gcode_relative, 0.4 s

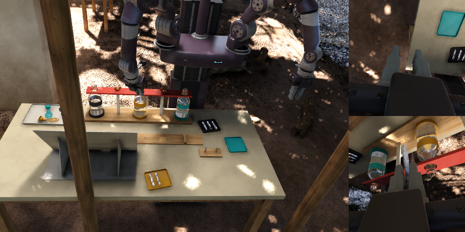R 218 -314 268, -37 25 -89, -40 -91 -9, 11. L 324 432 351, 0 0 -100, -2 -100 0, 24. Base. Camera 1399 -313 1071, -77 12 -62, 8 99 10

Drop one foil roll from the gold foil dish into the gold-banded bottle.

T1 G91 G1 X-90.6 Y-6.0 Z12.3 A2.8 B13.9 C-11.4 S7.9
T2 G91 G1 X-0.2 Y-0.3 Z0.2
